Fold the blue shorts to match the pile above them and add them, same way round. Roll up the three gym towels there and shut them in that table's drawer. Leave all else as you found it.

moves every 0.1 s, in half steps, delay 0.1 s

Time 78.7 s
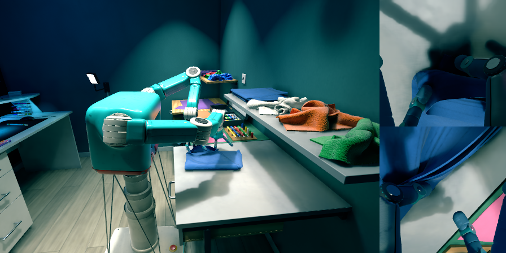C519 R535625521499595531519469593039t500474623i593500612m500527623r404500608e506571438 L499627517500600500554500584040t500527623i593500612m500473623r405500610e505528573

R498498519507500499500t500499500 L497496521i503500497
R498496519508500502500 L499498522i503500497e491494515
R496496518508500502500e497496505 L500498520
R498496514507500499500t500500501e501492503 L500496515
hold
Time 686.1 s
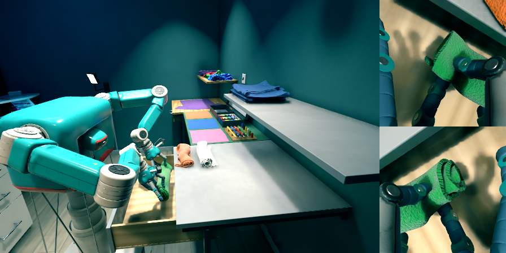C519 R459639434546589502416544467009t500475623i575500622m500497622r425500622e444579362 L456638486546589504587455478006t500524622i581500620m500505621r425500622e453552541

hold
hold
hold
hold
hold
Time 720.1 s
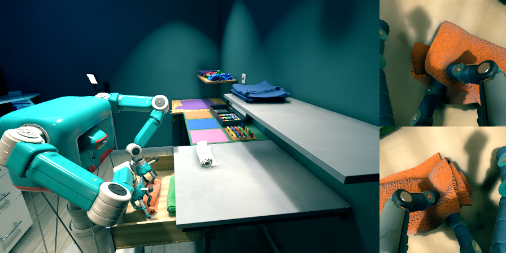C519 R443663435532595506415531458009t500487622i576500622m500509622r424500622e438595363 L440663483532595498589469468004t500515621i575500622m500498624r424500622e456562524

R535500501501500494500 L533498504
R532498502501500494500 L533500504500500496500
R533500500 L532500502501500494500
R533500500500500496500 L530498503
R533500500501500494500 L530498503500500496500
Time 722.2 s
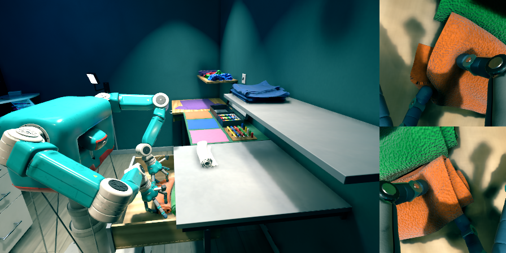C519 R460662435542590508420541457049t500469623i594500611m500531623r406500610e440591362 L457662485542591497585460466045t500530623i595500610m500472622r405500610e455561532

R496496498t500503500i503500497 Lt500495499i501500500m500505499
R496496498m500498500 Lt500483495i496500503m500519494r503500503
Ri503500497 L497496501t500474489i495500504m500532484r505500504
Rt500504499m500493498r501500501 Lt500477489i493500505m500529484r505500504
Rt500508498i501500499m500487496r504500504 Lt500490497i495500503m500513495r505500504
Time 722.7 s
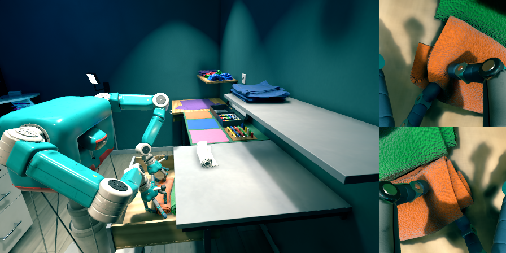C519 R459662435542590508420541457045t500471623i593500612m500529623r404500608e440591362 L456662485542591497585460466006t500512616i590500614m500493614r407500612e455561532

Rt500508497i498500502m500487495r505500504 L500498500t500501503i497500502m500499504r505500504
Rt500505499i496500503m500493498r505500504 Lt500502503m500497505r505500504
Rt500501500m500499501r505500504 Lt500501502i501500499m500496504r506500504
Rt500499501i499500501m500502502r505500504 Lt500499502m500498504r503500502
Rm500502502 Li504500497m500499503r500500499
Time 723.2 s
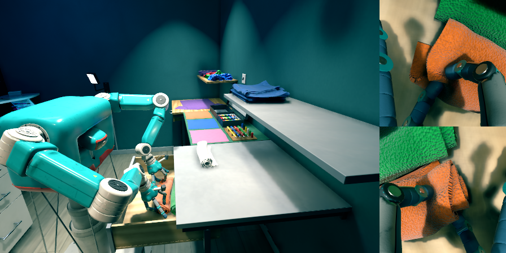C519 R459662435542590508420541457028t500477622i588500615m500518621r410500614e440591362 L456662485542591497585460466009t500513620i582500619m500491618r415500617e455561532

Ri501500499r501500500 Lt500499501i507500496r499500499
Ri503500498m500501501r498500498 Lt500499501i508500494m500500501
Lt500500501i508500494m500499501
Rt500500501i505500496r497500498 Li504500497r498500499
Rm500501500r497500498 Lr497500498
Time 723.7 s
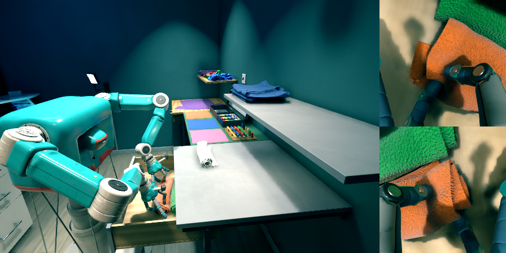C519 R459662435542590508420541457031t500477622i590500614m500521622r411500614e440591362 L456662485542591497585460466009t500512622i589500615m500489622r414500616e455561532

Li501500499m500499501r496500497
Ri503500497r498500498 Lt500501501i502500499r496500497
Li503500498r496500497
Rr498500498
Li502500498r497500498
Li502500498
Rt500498500m500501500r499500499 Lt500502500i503500498m500498500
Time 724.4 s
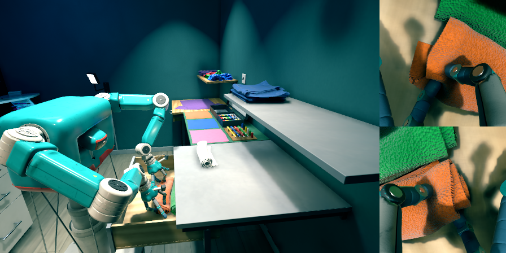C519 R459662435542590508420541457032t500477623i591500613m500522622r407500611e440591362 L456662485542591497585460466012t500513623i593500612m500488623r408500612e455561532

Rt500494501m500507501r498500499 Lt500511501i502500498m500488501r499500499
Rt500489500m500512501r498500498 Lt500520501i503500497m500480501r498500498
Rt500490500m500512500r498500499 Lt500520500i503500497m500479500
Lt500516499m500486500r497500497
Rr498500498 Lt500510499m500490500
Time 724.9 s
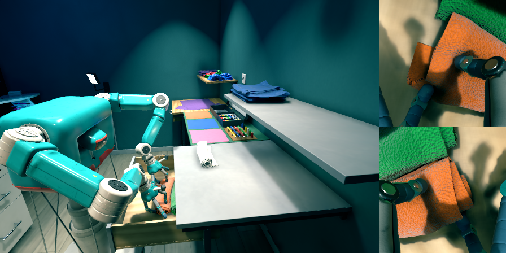C519 R459662435542590508420541457051t500467623i591500613m500531623r405500610e440591362 L456662485542591497585460466044t500530624i595500610m500473623r407500611e455561532

Lt500507499m500491500
Lr498500498
Lm500492501
Lt500501500m500500501r497500497
Lt500490499i497500502m500514497r498500499
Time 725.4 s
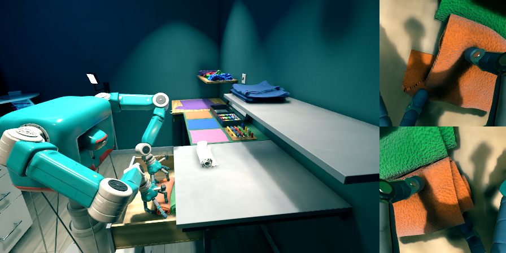C519 R459662435542590508420541457057t500465623i591500613m500535623r405500610e440591362 L456662485542591497585460466061t500540622i596500608m500466622r407500612e455560532

Lt500481496i496500504m500525491r501500501
Lt500478494i495500504m500528488r504500503
Lt500488497i495500504m500515495r506500504
R498496499 Lt500497501i495500504m500502502r505500504
Lt500502503i494500504m500495506r506500504
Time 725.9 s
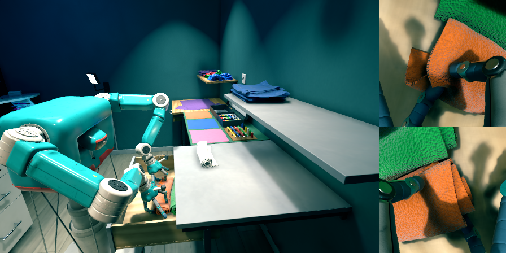C519 R459662435542590508420541457057t500465623i591500613m500535623r405500610e440591362 L456662485542591497585460466013t500519618i590500613m500492614r412500615e455561532

Lt500503503m500494505r506500504
Lt500501502i494500504m500497504r503500502
Lt500498501i495500503m500500502
Lt500489497i499500501m500513495r498500499
Lt500484493i498500501m500521488r499500499
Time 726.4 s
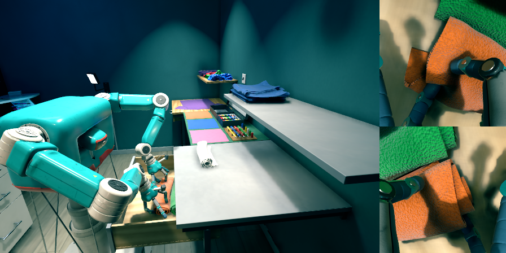C519 R459662434542590508420541457057t500465623i591500613m500535623r405500610e440591362 L456662485542591497585460466019t500520622i583500618m500487621r416500618e455561532

Lt500489495i497500502m500515492
Lt500496499i496500502m500506498r501500501
Lt500499501i496500502m500502500r504500502
Lt500501501m500499501
Lm500499502r501500500
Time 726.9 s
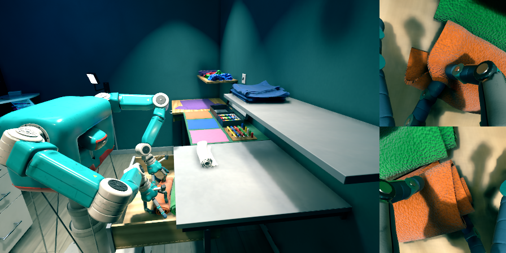C519 R459662434542590508420541457057t500465623i591500613m500535623r405500610e440591362 L456662485542591497585460466006t500514621i579500620m500494619r417500619e455561532

Lt500501501i502500499m500498502r501500500
Lt500501501i505500497m500498502r498500499
Li507500496m500498501r496500497
Li508500495r494500496
Li507500495r493500496
Lt500501501i506500496m500499501r494500496
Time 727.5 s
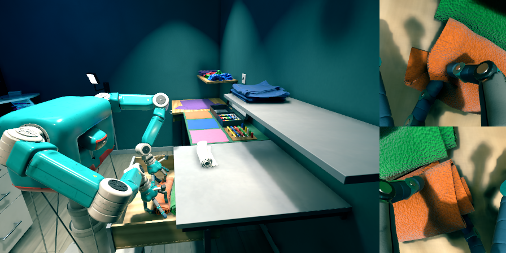C519 R459662434542590508420541457057t500465623i591500613m500535623r405500610e440591362 L456662485542591497585460466011t500515622i586500616m500491622r414500616e455561532

Lt500502501m500498501r496500497
L497496501501502503500t500511502i504500497m500487503r497500498
L497494501500502504500t500524501i505500496m500471502r493500494
L497494501499500506500t500529500i505500496m500464500r493500494
L497494501500500504500t500523499r494500495
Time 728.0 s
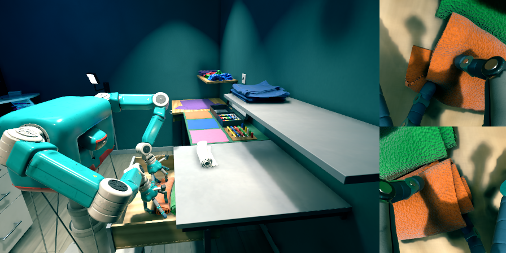C519 R459662434542590508420541457057t500465623i591500613m500535623r405500610e440591362 L456661486540592496586462465045t500532624i593500611m500474625r408500612e455560533

L497494501501500503500t500516499m500479498r497500497
Lt500510499i501500499m500483498r497500497
L497496501t500501500m500486498
Lt500497500r499500499
L497498501m500492499
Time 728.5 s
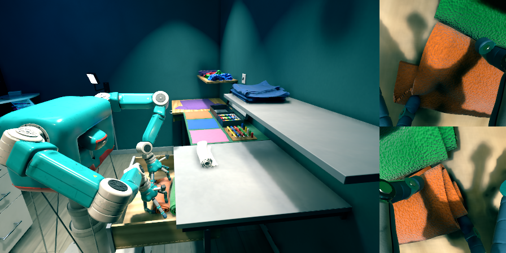C519 R459662434542590508420541457057t500465623i591500613m500535623r405500610e439591362 L455660486538593497586464465089t500552623i596500609m500449622r404500608e455558533

L495498502m500495500
hold
Lm500497501
L500498500m500498501
Lm500499501
R496492498 L500492500m500500501
R490476493 L497474501m500501501
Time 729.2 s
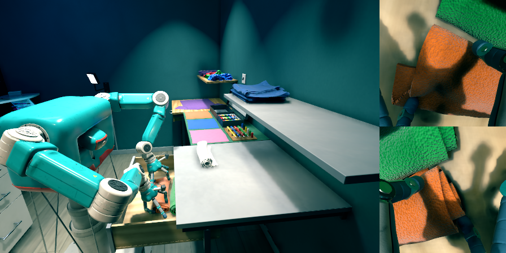C519 R459662434542590508420541457057t500465623i591500613m500535623r405500610e440591362 L455660486537593497586464465089t500549623i596500608m500447623r404500608e455558533

R485458489 L495454502e498464504
R490438493500502504500 L497438501500496500500m500503500e497446505
R498426499499506506500 L499432502500492500500m500503500e495442506
R501420503498508508500e508478502 L497430501500490500500m500503500e492442507
R499430502499508506500e513468501 L497438501500492500500e490450507
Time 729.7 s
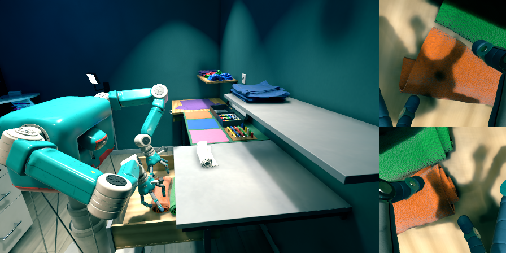C519 R457649433540591507418539458057t500465623i591500613m500535623r405500610e442584359 L454648486538593498587464468086t500549623i596500608m500449623r404500608e455547535

R498462499498504504500e512472503 L498466499500496500500
R499486502
L500498500
hold
R499500502t500505500i506500495m500496500r498500498 L498500499t500496500m500505500
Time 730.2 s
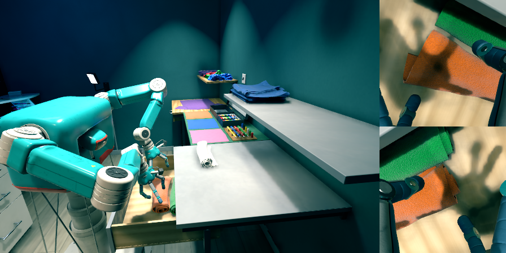C519 R457640433537593505415536461057t500465623i591500613m500535623r405500610e443580360 L454640487538593499589464471085t500549623i596500608m500451623r404500608e453540536

R497512505501498498500t500506499i505500496m500492499r499500499 L498512499500506500500t500490500m500512500
R497524507501496498500t500501500i505500496m500500501r498500498 L496524498500510500500t500490500m500512500
R498530510501496498500t500505499m500494499r498500498 L496530500501512498500t500489500m500512500
R498530510500496500500t500514495i499500501m500481493r501500500 L498528499499512497500t500497500m500502499
R498528510500496500500t500500501i501500499m500499500r497500497 L498528499499510497500t500489498i498500502m500515496r502500502e504524495
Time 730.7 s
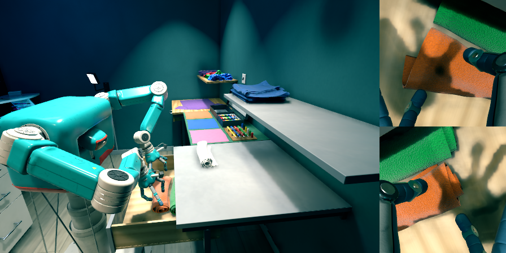C519 R457646435538592506417537459045t500471622i595500610m500529622r406500611e443582361 L454646486538592497586463464059t500537623i596500608m500464623r404500608e454545535

R496528509501496498500t500495502m500505502r498500498 L496528498501510498500t500495500i500500501m500505500r500500501
R496528509501496498500r498500498 L496528498500512500500
R498528510501496498500i502500498m500505501r498500498 L498526499500510500500t500490498i499500501m500513497r501500501
R501524507r498500498 L500524500500506500500t500500501m500499500r501500500
R503522504r498500498 L501524498500504500500t500502501i501500499m500497501r498500498e499530506
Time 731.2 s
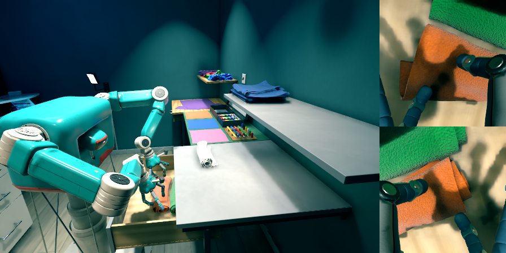C519 R457654438538592508419538456047t500469623i595500610m500530623r409500613e442587364 L454654486538592493582463457037t500526622i595500610m500476621r405500610e455552535

R504522502499500502500 L504522497500504500500e499530513
R501522503 L504522497499504502500e498530510
R501522503501500503500r496500497 L504522497i502500498
R503518504 L503518499500502500500
R501510503
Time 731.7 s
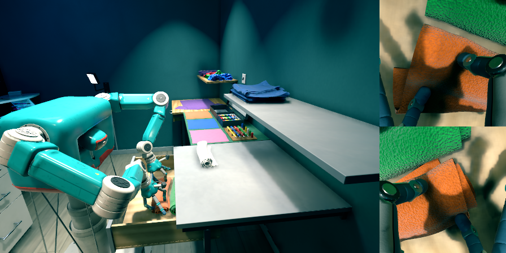C519 R458661438537593508418536456048t500469623i595500610m500530623r409500613e441591365 L455661485537593492581464454047t500530623i595500610m500470623r405500610e455559536

Rr497500497 L500502500m500499500
Rm500501501r497500497
R500498500m500502501r497500497
Rt500502500m500501501 L500498500500500500500t500499500m500499501r499500499
Rt500506500m500496501 Lt500494500m500504501
R500500500 L500500500
Rt500506500m500495500 L500500500500500500500t500494500m500505500
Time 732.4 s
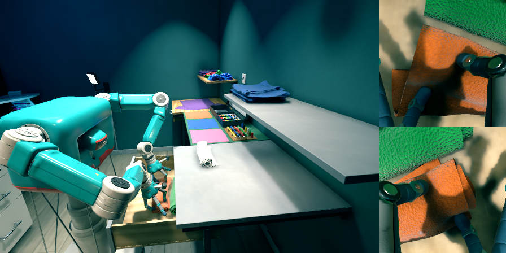C519 R458662439537593508418536456044t500471623i595500610m500529623r407500611e440591365 L455662485537593492581464454044t500529623i595500610m500471623r406500610e455560536

R500500500t500506500m500495500 Lt500494500m500505500r498500498
Rt500506500m500495500 L500500500t500494500m500505500
R500500500t500506499m500495500 Lt500494499m500505500
Rt500507499m500494500 Lt500493499m500505500
Rt500507499m500494499 Lt500493499m500505500
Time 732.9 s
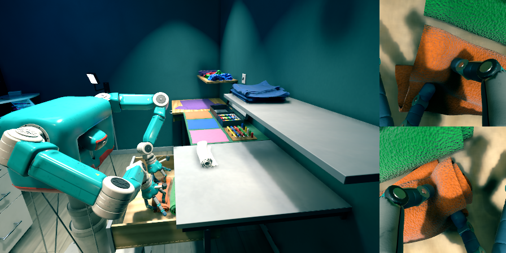C519 R458662439537593508418536456030t500479624i595500610m500523624r407500611e440591366 L455662485537593492581464453029t500521624i595500610m500479623r406500611e455561536

R500500500m500493499 L500500500m500505500
Rt500502499i501500499m500493499 Lt500494500m500506500
Lt500494500i501500499m500506500
R500500500m500493499 Lt500493499m500507499
Rm500492499 L500500500t500498498m500507499
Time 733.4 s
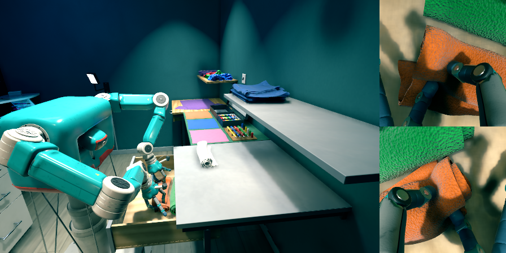C519 R458662439537593508418536456025t500481624i595500610m500519624r407500611e440592366 L455662485537593492581464454018t500515625i595500610m500484624r406500611e455561536

R500500500m500492499 Lm500508499
Rm500491499 Lm500508499
R500500500t500510496m500486493r498500498 L499500502i502500498m500509498
Rt500522488i499500501m500471480r500500499 Lt500498499m500509498
R500500500t500531480i497500503m500461466r503500502 L500500500t500497499
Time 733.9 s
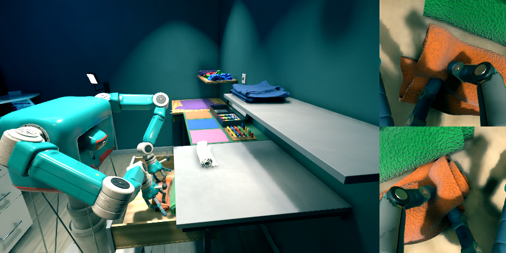C519 R458663439537593508418536456021t500480624i594500610m500514625r407500611e440592366 L455662485537593492581464454014t500517624i594500610m500489625r406500611e455561536

Rt500531479i494500504m500462465r504500503 Lt500484492i501500499m500521486r499500499
R498500499t500529480i494500505r504500503 L500500500t500473484i498500501m500534471r502500501
Ri495500504m500464467r502500502 Lt500468477i496500503m500538460r504500503
R500502500i494500504r501500501 Li495500504m500536463r505500504
Ri496500503 L499500502t500472479i496500503m500536464r503500503
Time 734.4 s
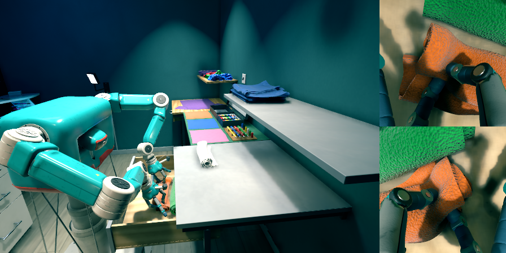C519 R458663439537593508418537456013t500484623i588500615m500511623r414500617e440592366 L456663485537593492581464454005t500514623i590500614m500495622r410500614e455561536

Rr501500501 Lr502500501
Ri498500501 L499500502i498500501r502500501
Ri499500500 Lr503500502
L500500500i499500501r505500503
Ri498500501 Li497500502
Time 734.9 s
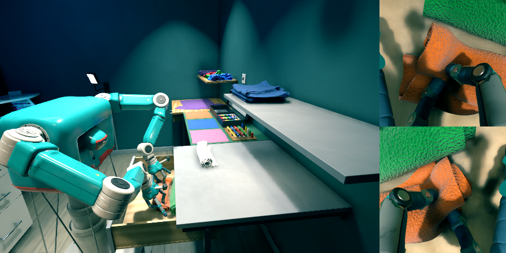C519 R458663439537593508418537456013t500484623i583500619m500511623r414500617e440592366 L456663485537593492581464453004t500513623i585500618m500496622r415500618e455561536

Ri496500502 L499500502
Ri495500503 Li499500501r502500501
R500502500 Lr502500501
Ri497500501 L500502500r502500501
Ri499500500r501500501 Li501500499r502500501
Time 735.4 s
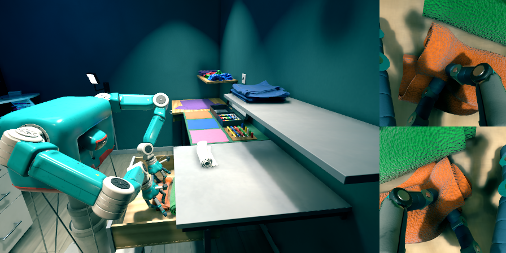C519 R459663439537593508418537456013t500484623i579500621m500511623r414500617e440592366 L456663485537593492581464453004t500513623i583500619m500495622r420500620e455561536

Ri499500500 L499500502r502500501
Ri498500501 Lr502500501
Li498500501r502500501
Li497500502
Li496500502
hold
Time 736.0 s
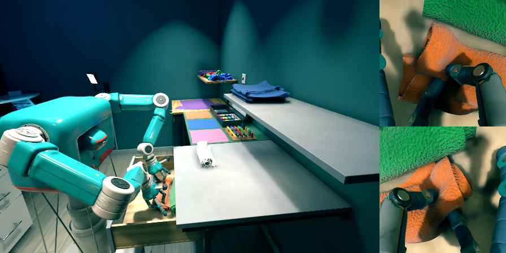C519 R459663439537593508418537456013t500484623i575500622m500511623r415500618e440592366 L456663485537593491581464453004t500513623i582500619m500496622r421500621e455562536

L500502500
Li498500501
L499500502i498500501
Li498500501
hold
Li498500500
hold
Li498500501
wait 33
R497482496497500501500 L499484502
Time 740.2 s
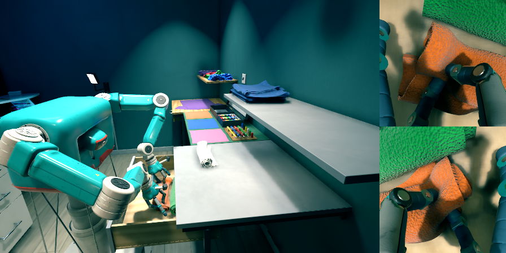C519 R459663439537593508418537456013t500484623i575500622m500511623r415500618e440592366 L456663485537593492581464453004t500513623i575500622m500496622r421500621e455562536

R495462496 L496466503
R493448497 L493450501501498503500r501500500
R492440498499500502500 L491440500e499446502
R492438498 L494436499501498503500r502500500e497442501
R494436499499500502500 L492438498r502500501e496444500
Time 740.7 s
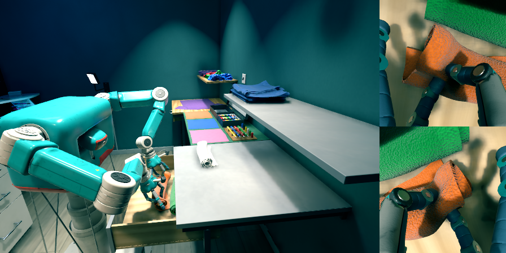C519 R457652438536593507418535455013t500484623i575500622m500511623r416500618e442587365 L454652485535593492582465454004t500513623i575500622m500496622r423500621e454553537

R495424497e504480500 L496424500501498503500e490432507
R498410499499500502500e513450495 L498410499e482418511
R498406499 L498404499e476412518
R503404499499500502500 L502406501501500503500e469412514
R509414491498500504500 L510416493e468420507
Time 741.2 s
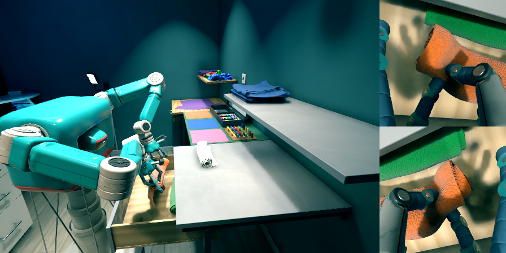C519 R456630438534594507417533455013t500485622i575500622m500511623r416500618e446574363 L454630485534594493583467455004t500513623i575500622m500496622r425500622e450533540

R518422484497500505500 L520422485500498504500e469430501
R524426482 L525426481500498504500
R529430480500500504500 L529430480500500504500
R553448467500502504500 L554446470502502505500
R579464453498502504500 L583462455503504504500
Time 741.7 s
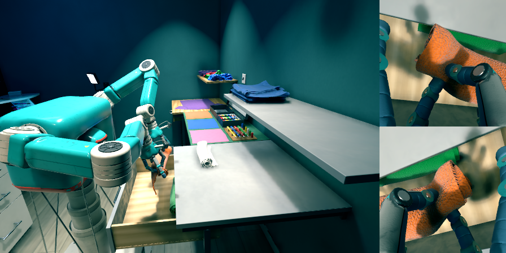C519 R463609434530595506416529455013t500485622i575500622m500511623r416500618e447561359 L460610480530595494584471454004t500513623i575500622m500495622r425500622e442515541

R591472448497502505500 L594472449501504503500
R592472450500502504500 L595474452500504504500e520518461
R585482460499502502500 L588484462
R579494468499502502500m500463466 L584496471501500503500
R575500476499502502500 L581504478
